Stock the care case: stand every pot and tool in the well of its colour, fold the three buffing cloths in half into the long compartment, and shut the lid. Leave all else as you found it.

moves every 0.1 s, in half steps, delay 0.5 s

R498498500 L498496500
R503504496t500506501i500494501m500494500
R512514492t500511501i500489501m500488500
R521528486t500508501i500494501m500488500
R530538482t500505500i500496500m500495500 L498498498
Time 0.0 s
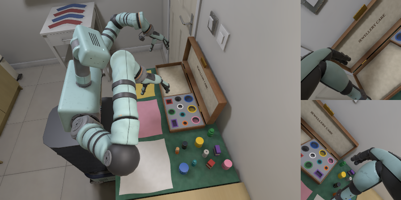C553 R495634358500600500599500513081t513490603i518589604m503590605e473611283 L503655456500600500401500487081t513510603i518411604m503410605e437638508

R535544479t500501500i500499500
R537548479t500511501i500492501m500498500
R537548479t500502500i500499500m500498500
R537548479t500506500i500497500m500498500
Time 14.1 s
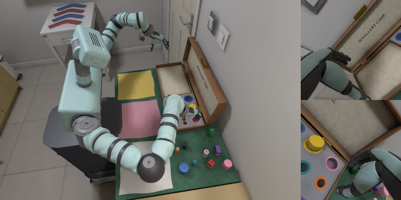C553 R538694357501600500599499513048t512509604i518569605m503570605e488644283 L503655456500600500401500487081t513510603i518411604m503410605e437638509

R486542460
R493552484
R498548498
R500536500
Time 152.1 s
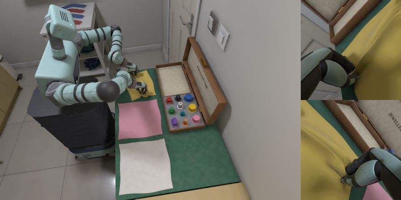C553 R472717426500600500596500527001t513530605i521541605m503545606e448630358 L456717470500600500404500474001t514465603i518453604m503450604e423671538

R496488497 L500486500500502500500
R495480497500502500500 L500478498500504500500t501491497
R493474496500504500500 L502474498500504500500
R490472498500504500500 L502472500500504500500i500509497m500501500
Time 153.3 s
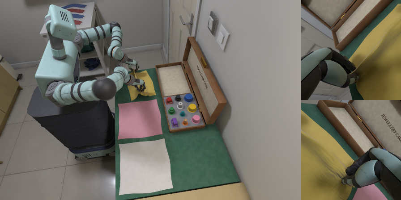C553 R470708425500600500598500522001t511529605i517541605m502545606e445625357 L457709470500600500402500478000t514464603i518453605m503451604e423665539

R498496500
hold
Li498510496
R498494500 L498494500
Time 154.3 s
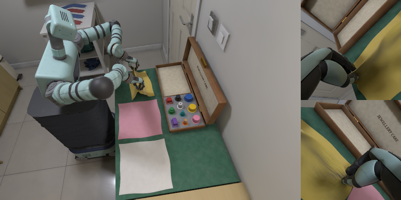C553 R469704425500600500598500520001t511529605i517541605m502545606e443622356 L458704470500600499402500480000t513464603i518453605m503452603e423662539

R513454499 L517452497500502500500
R516456499498502500500 L523456499
R521458498498504500500e491482502 L527458499500502500500e502496492
R523460499e493484503 L529460500500504500500
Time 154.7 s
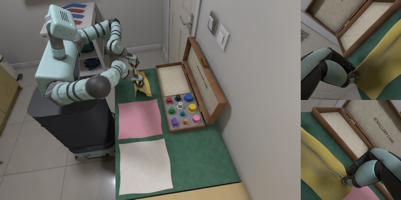C553 R469697425500600500598500519001t511529605i517541605m502545606e441618354 L459697470501600500402500481000t513464603i517453605m503452603e423657539

R525462499500502498500 L531464500
R529466500 L533468501500502498500
R535468501500504498500 L539468500500502498500
R536472501 L541474500
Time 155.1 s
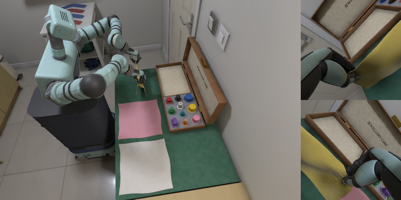C553 R473688424500600500598500518001t511529605i517541605m502545606e437614352 L464688470500600500402500483000t513464603i517453605m503452603e424651538

R538478502500502500500 L540478502500502498500
R540484502 L542482503
R542488503 L544488503
R544492503500502498500 L544492503500502500500
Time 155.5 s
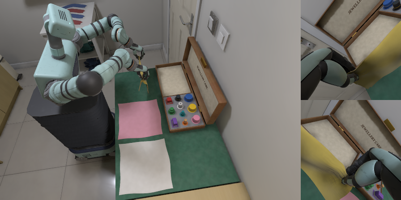C553 R479680424500600500599500516001t511529605i517541605m502545606e436611352 L471680470500600500401500485000t513464603i517453605m503452603e425650536

R544494503 L544494503
R542496503 L544496503
R542496503 L544496505
R542498505 L544498505
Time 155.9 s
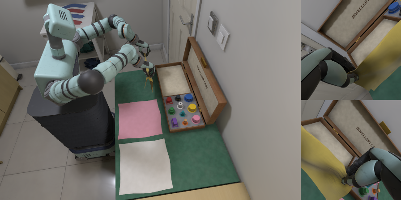C553 R488676425499600500599501514001t511529605i517541605m502545606e437611354 L481676470500600500401500486000t513464603i517453605m503452603e427650533

R542500505 L544500503
R540500504 L544500505
R538500504 L540500504
R530500504 L532500503
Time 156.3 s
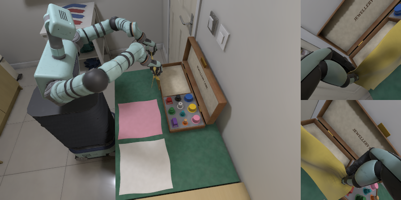C553 R498675426500600500599500513001t511529605i517541605m502545606e440614358 L491675471499600500401499487000t513464603i517453605m503452603e429652529

R520500502 L522500503
R512498502 L512500502
R506498501 L504498501
hold
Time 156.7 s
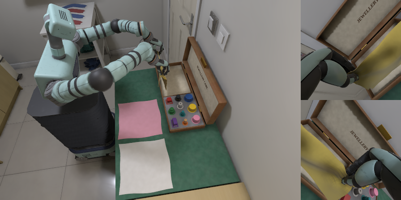C553 R508675427500600500599501513001t511529605i517541605m502545606e443617362 L502676473499600500401499487000t513464603i517453605m503452603e432653524

hold
L496496499500500498500
hold
hold
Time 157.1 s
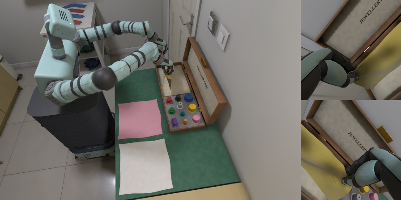C553 R514676428500600500599500513001t511529605i517541605m502545606e445619366 L508676473499600500401499487000t513464603i517453605m503452603e433654521

hold
R496502499 L496502501
R494510499 L496508501
R494516499 L496514499
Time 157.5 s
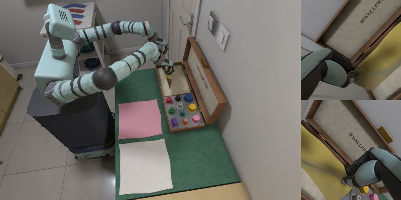C553 R514676428500600500599500513001t511529605i517541605m502545606e445620366 L508676473500600500401500487000t513464603i517453605m503452603e433654521

R494520499 L494520499
R492522500 L492522500
R492524500 L492522500
R496524501 L494522501
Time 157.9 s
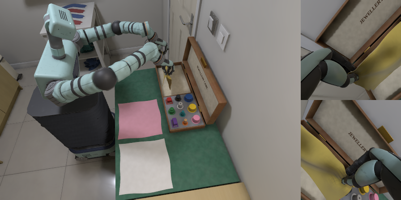C553 R514677428500600500599500513001t511529605i517541605m502545606e445620366 L508677473500600500401500487000t513464603i517453605m503452603e433654521

R498524500 L496524499
R504524501 L500522500
R510522502 L504522501
R514520501 L508522502
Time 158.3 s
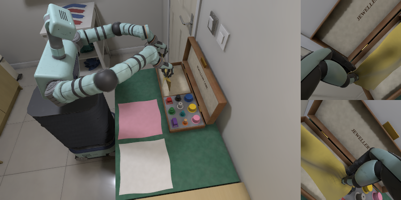C553 R513682428500600500599500513001t511529605i517541605m502545606e446621365 L507682473500600500401500487000t513464603i517453605m503452603e433657522

R514518501 L510520502
R512518502 L508516500
R510516502 L506514499
R506510499 L504510501
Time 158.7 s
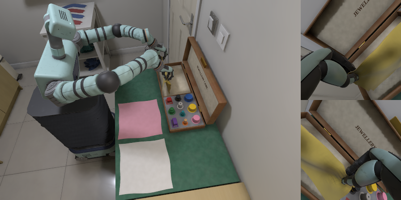C553 R514688428500600500599500513001t511529605i517541605m502545606e447624366 L507688473500600500401500487000t513464603i517453605m503452603e432660523

R502506498 L504506501
R500500500
hold
hold
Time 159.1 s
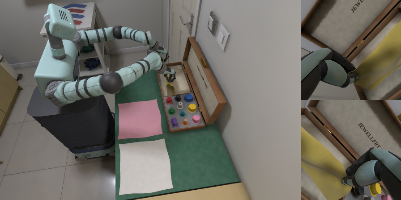C553 R517693429500600500599500513001t511529605i517541605m502545606e449628368 L510693474500600500401500487000t513464603i517453605m503452603e433663521

hold
hold
R502498500 L498502500
R508500502 L500506500
R514504503 L502510500
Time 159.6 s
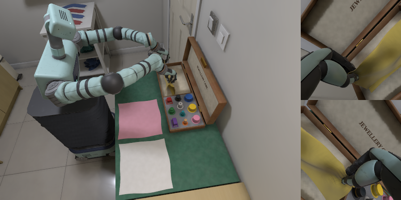C553 R518695429500600500599500513001t511529605i517541605m502545606e449630369 L511695474500600500401500487000t513464603i517453605m503452603e433664521

R520504502 L504512501
R520506502 L506514501
R518510502 L508514502
R518514502 L510512502
R516516503 L510512502
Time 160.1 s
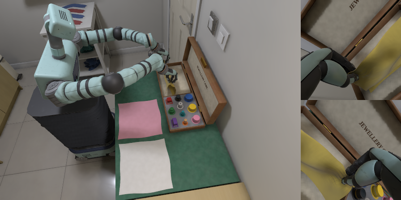C553 R520695429500600500599500513001t511529605i517541605m502545606e450631370 L511696474500600500401500487000t513464603i517453605m503452603e433665520

R514516503 L510512502
R512518502 L510512500
R510516500 L510510500
R508512502 L508508502
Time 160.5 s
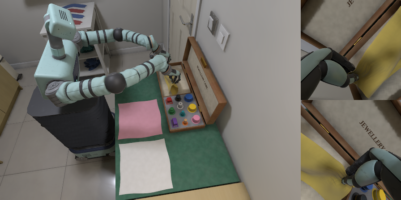C553 R525698430500600500599500513001t511529605i517541605m502545606e451634373 L514700474500600500401500487000t513464603i517453605m503452603e433666519

R506510501 L504506501
R504506501 L502504500
hold
L498496500
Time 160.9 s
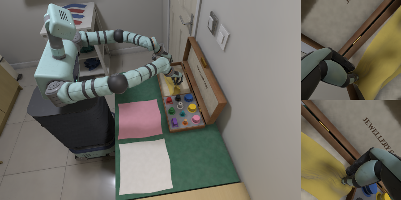C553 R529702430500600500599500513001t511529605i517541605m502545606e452639376 L517703475500600500401500487000t513464603i517453605m503452603e434668517

hold
hold
hold
hold
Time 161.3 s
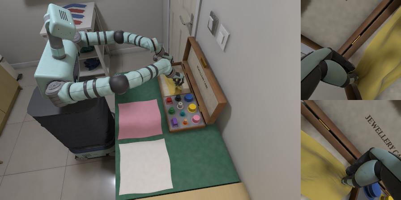C553 R531705431500600500599500513001t511529605i517541605m502545606e453642379 L518705475500600500401500487000t513464603i517453605m503452603e434668516

R494496499
hold
hold
hold
hold
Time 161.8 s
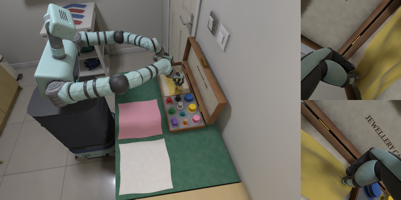C553 R531705431500600500599500513001t511529605i517541605m502545606e453642379 L518705475500600500401500487000t513464603i517453605m503452603e434668516

R500500500 L502500500
R504504499 L508502502
R510508500 L514506501
R514510501 L518510500
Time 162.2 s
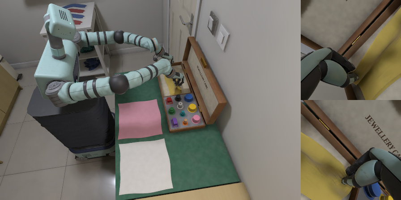C553 R530705431500600500599500513001t511529605i517541605m502545606e453642378 L518705475500600500401500487000t513464603i517453605m503452603e434668516

R514510501 L520512502
R514510501 L520510504
R514512503 L520510502
R514510501 L520510502
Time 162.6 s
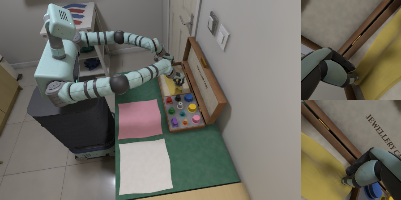C553 R532706431500600500599500513001t511529605i517541605m502545606e453643379 L520706475500600500401500487000t513464603i517453605m503452603e434668515

R508508500 L512506500
R502504498 L506502501
hold
hold
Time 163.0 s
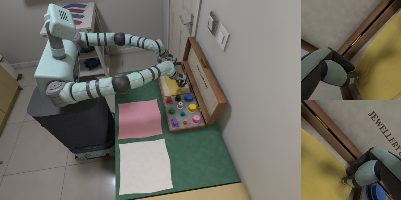C553 R536709431500600500599500513001t511529605i517541605m502545606e453648384 L525709476500600500401500487000t513464603i517453605m503452603e436669510

hold
hold
R494496499 L496498499
Lm500501500
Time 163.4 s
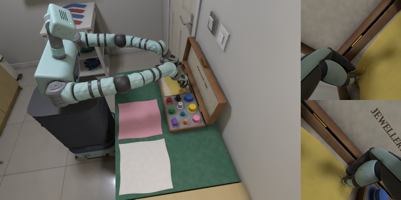C553 R539711432500600500599500513001t511529605i517541605m502545606e453653389 L529711476500600500401500487000t513464603i517453605m503452603e437668505

R494496499t503512495i500497498m501499498 L498496500t501497498i500504498m500497501
R496494499t502497499i501511501m501511500 L500494500t500510501i500492500m500490502
Rt502487499i501520501m501514499 L502494500t500519501i500484500m500486501
R494496499t502484500i500522500m501517500 L502494500t500521501i500483500
Rt501488500 L502496500t500513500i500489500m500493500
R496494499i500507499m500506500 L502496500t500506500i500496500
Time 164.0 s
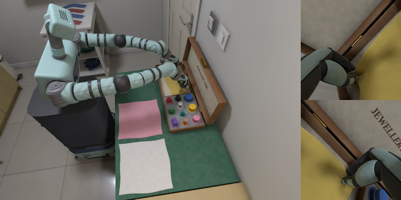C553 R539711432500600500599500513001t511529605i517541605m502545606e453653389 L529711476500600500401500487000t513464603i517453605m503451603e437668504

L500494500
L500494502
R495496497
hold
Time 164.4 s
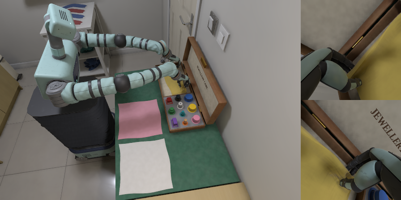C553 R539711432500600500599500513025t513520605i518557606m503558605e453654390 L530711476500600500401500487027t513479604i517440605m503439605e437667502

hold
hold
hold
hold
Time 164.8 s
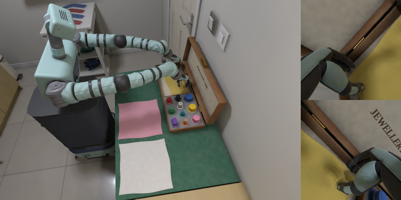C553 R539711432500600500599500513036t513515604i518564605m504564605e452654391 L531711476500600500401500487037t513485604i518436605m503436605e438666500

R488494498 L492496500
hold
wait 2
R494486499 L494486501
R492472498 L492474500
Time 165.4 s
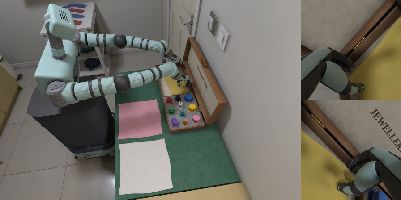C553 R540711432500600500599500513036t513515604i518564605m504564605e452654391 L532711476500600500401500487037t513485604i518436605m503436605e438666499

R488460498 L488462500
R482454496 L484456499
R469456493 L476458499
R457462491 L466462497
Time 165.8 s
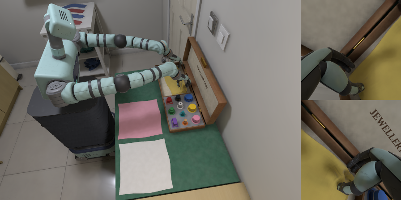C553 R539710432500600500599500513037t513515604i518564605m504564605e453653390 L531711476500600500401500487037t513485604i518436605m503436605e438666500

R451468490 L458468497
R451470492 L456470497
R453476492 L460474498
R459480491 L464478497
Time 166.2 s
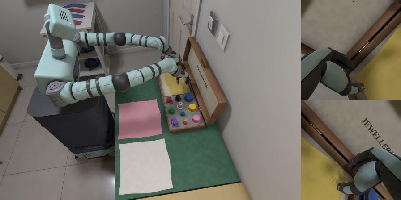C553 R537702431500600500599500513037t513515604i518564605m504564605e453648387 L529703476500600500401500487037t513485604i518436605m503436605e438664503

R469484493 L472484496
R478486495 L482488498
R488492498 L490492500
hold
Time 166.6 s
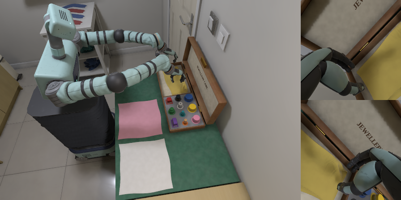C553 R528696430501600500599499513037t513515604i518564605m504564605e452636376 L521697476501600500401501487037t513485604i518436605m503436605e436665512

hold
hold
hold
R498496500 L498496500
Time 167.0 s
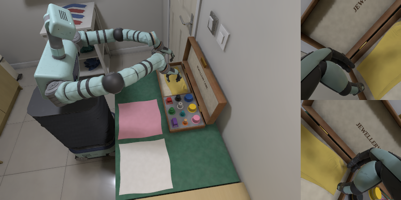C553 R522693428501600500599499513037t513515604i518564605m504564605e450631370 L516694475501600500401501487037t513485604i518436605m503436605e434665517

R502498502
L498496500
hold
L498496500
hold
B500498500
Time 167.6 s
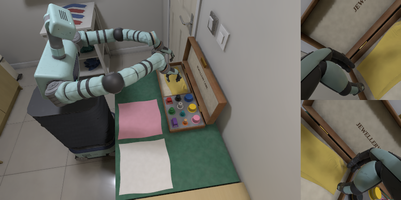C553 R522693428500600500599500513037t513515604i518564605m504564605e450631370 L516694475500600500401500487037t513485604i518436605m503436605e434664517

B500491500
B500479500
B500467500
B500456500
B500448499
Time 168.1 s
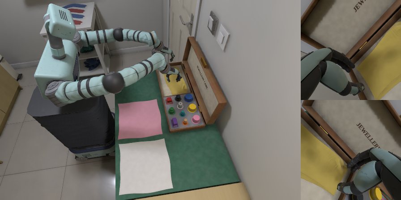C553 R522694429500600500599500513037t513515604i518564605m504564605e450631371 L517694475500600500401500487037t513485604i518436605m503436605e434664516

R497496495 B500442499
B500438500
B500437500
B500439499
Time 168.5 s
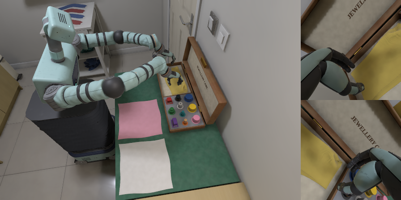C553 R524694418500600499599500513037t513515604i518564605m504564605e451631362 L518694465500600500401500487037t513485604i518436605m503436605e436664508

B500443499
B500449500
B500458500
B500469500
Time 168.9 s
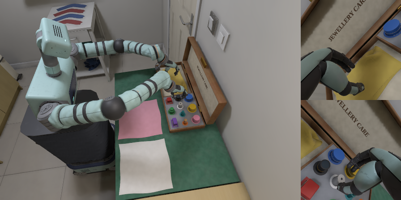C553 R527694392500600500599500513037t513515604i518564605m504564605e454631337 L521694438500600500401500487037t513485604i518436605m503436605e439664483

B500481500
hold
hold
hold
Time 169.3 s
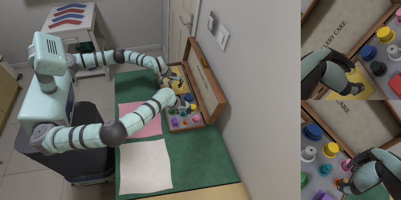C553 R530694367500600500599500513037t513515604i518564605m504564605e457631312 L525694413500600501401500487037t513485604i518436605m503436605e442664458

hold
hold
R481498494t500497500i500503500m500503500 L480496496t500503500i500497500m500496500
R462496496t500491500i500509500m500509500 L462496498t500509500i500491500m500491500
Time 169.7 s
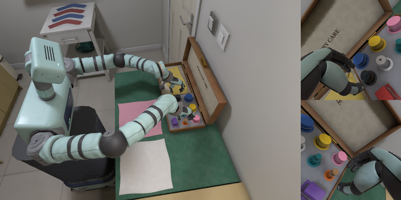C553 R531693361500600500599500513037t513515604i518564605m504564605e459631303 L525694407500600500401500487037t513485604i518436605m503436605e443664449

R446494497t500486500i500514500m500514500 L446496497t500514500i500486500m500486500
R434496494t500483500i500516500m500517500 L436496495t500517500i500483500m500483500
R426498491t500482499i500516499m500518500 L428498493t500518499i500483499m500482500
R424498490 L424496492
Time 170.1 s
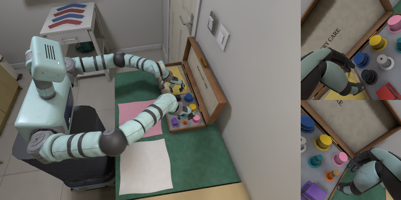C553 R531694361500600500599500513037t513515604i518564605m504564605e459631303 L525694407500600500401500487037t513485604i518436605m503436605e443664449

R422498490i500506499 L424498492
R422500490 L424498494
R424506492 L424504494
R424514492500502502500 L424512492
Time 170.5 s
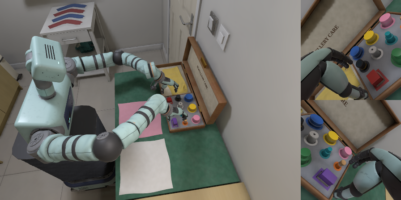C553 R518693359501600500599499513069t513499605i518581605m503580606e456626297 L513694406501600500401501487070t512501605i518419606m503419605e440666456

R426520493 L426520493499502504500
R428524491 L428524493
R428526491 L429524495
R428528491500502502500 L430526494500502502500
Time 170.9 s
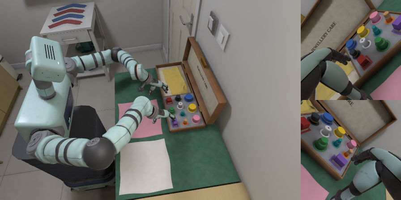C553 R502694357501600500599499513081t513490603i518589604m503589605e452621290 L497694405501600500401501487081t512510603i518411604m503410605e436667464

R432534492 L434534494
R440540494 L440540494
R460546496 L458546495
R478548497 L478548497
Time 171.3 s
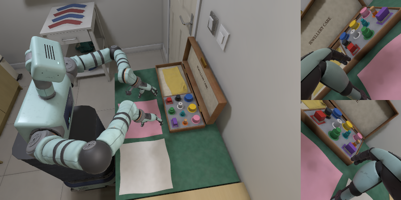C553 R486699355501600500599499512081t513490603i518589604m503589605e451620287 L481699403501600500401501488081t512511603i518411604m503410605e432667470

R488540500 L490540498
R494528499 L494528499
R496516499 L494516499
R498508500 L496508499
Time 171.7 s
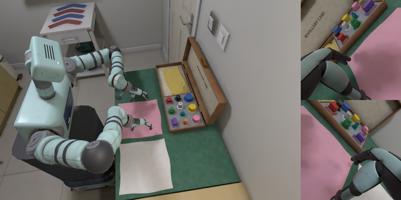C553 R472709354501600500599499511081t513490603i518589604m503589605e453624289 L467709402500600500401500489081t512511603i518411604m503410605e428672473

R498504500 L498504500
R498502500 L498502500
L498500500
hold
